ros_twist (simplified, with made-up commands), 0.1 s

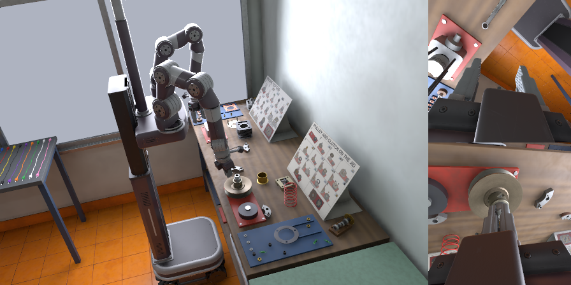R 282 -304 157, 15 25 -96, -28 94 20, 7. L 236 188 219, 1 0 -100, -87 -50 0, 57. Base. Camera 42 -1646 1188, 12 84 -53, 97 -21 -11

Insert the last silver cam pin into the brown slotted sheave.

right_twist: {linear: {x: -0.039, y: 0.062, z: -0.100}, angular: {x: 0.24, y: -0.24, z: -0.94}}
right_gripper: {position: 0.008}
left_twist: {linear: {x: -0.004, y: 0.001, z: 0.001}, angular: {x: 0.00, y: 0.00, z: 0.00}}
left_gripper: {position: 0.057}
cmd_vel: {linear: {x: 0.000, y: 0.000}, angular: {z: 0.00}}
